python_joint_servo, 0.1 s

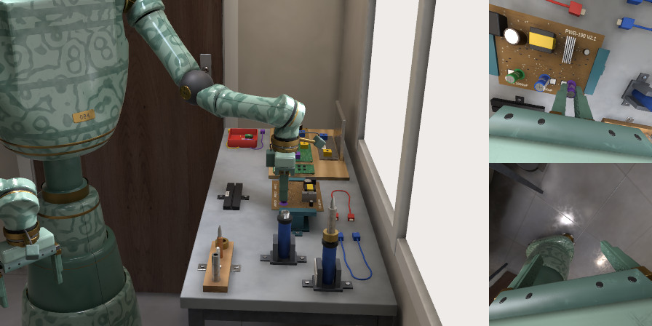R joints 18 42 -56 94 62 -84 69, 318 -261 798, 0 0 -100, 0 -100 0, 110. L joints 37 8 1 58 43 -114 74, 522 313 897, 0 0 -100, 66 -75 0, 15. Torso joints 475. Base. Camera 1349 -665 1501, -65 66 -38, 71 70 0
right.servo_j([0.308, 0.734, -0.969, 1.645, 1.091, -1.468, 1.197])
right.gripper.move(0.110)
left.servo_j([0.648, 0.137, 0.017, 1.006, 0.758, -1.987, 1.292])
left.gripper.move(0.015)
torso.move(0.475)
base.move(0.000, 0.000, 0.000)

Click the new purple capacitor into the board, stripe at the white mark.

right.servo_j([0.309, 0.732, -0.969, 1.643, 1.092, -1.470, 1.197])
left.servo_j([0.652, 0.145, 0.002, 0.965, 0.745, -1.933, 1.267])
left.gripper.move(0.000)
